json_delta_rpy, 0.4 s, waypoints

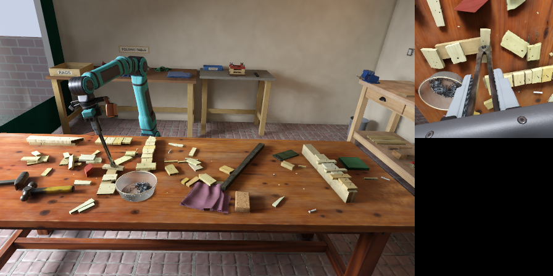R 722 -110 1007, -3 18 -98, -99 -11 1, 30. Base. Camera 1882 378 1543, -90 3 -44, 2 100 4

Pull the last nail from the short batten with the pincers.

{"arm": {"position": {"x": -4.3, "y": 44.5, "z": -3.8}, "rotation": {"roll": -12.0, "pitch": -1.4, "yaw": 0.1}, "grip": 0.40}}
